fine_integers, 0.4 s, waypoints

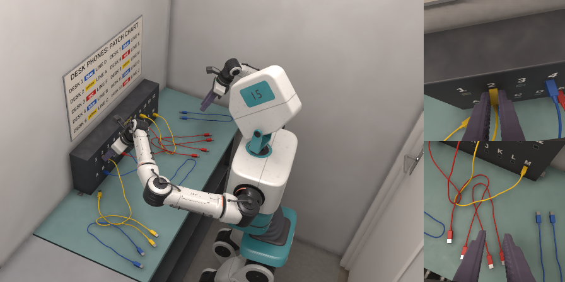R 396 -348 215, 40 8 -91, 21 -98 0, 28. L 667 88 157, 56 -2 -82, -7 -100 -3, 13. Camera -21 1265 1472, 16 -73 -66, -94 -31 12
39563,-34766,21504,-30164,-3203,-6450,2792,66653,8843,15718,-29941,1206,-9280,1345

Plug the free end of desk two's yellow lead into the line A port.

39496,-34761,21520,-30164,-3211,-6452,2792,66160,8955,16318,-29953,1296,-9347,2797
